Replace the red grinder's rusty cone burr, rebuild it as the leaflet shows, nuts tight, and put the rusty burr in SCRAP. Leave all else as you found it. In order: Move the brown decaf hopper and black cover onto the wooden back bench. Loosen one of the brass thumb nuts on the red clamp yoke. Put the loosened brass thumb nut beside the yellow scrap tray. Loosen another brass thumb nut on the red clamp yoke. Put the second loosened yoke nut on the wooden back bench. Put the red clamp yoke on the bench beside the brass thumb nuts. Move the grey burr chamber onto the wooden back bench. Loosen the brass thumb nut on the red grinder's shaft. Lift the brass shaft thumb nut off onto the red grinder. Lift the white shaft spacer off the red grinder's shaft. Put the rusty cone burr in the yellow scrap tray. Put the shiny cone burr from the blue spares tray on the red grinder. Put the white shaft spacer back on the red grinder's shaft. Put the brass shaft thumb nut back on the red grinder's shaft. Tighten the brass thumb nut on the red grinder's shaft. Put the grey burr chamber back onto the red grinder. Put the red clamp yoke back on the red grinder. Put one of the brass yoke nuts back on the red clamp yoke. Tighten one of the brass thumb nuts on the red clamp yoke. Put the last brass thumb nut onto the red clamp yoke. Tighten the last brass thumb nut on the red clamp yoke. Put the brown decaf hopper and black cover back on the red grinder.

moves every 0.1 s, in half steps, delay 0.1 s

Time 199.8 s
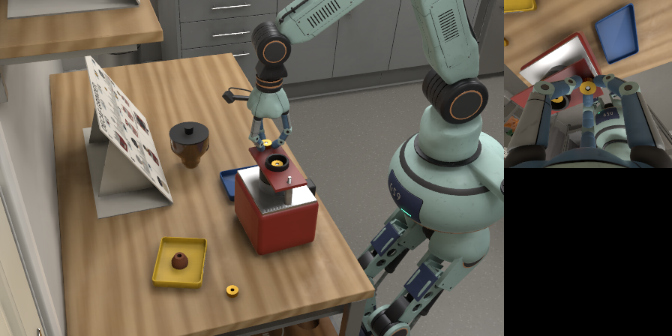C538 R512693527500600500561500579023t500480647i517509647m483510647e585586542

R500500500500388500500t500493500i506504500m495503500
R500500500500380500500t500496500i504503500m496502500
R500500500500380500500m498501500
R500500500500380500500
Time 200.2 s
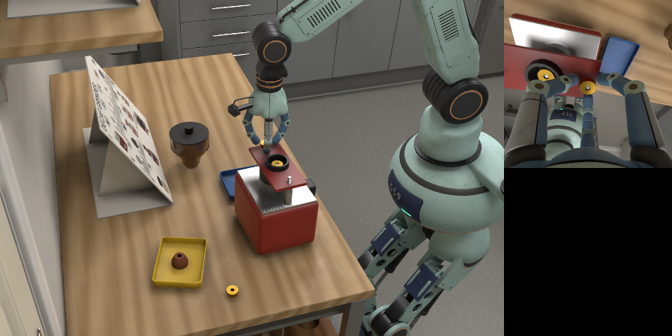C538 R512693527500600500485500599035t500474647i522512647m478512647e585586542

R500500500502380498500
R500500500502380498500
R500502500500380500500
R500502500500378500500
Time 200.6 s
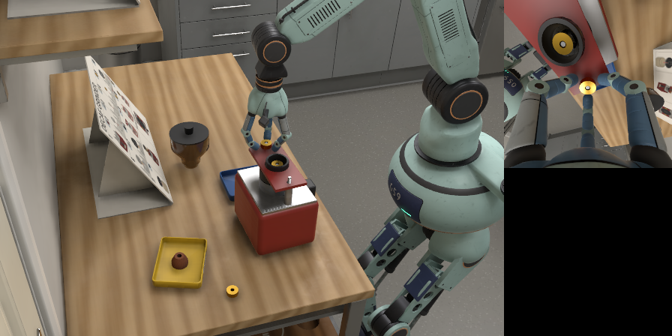C538 R512693527500600500414500550035t500475647i522513647m478512647e585586542

R500500500500380498500
R500498500500380498500
R500500500500380500500
R500500500500380500500
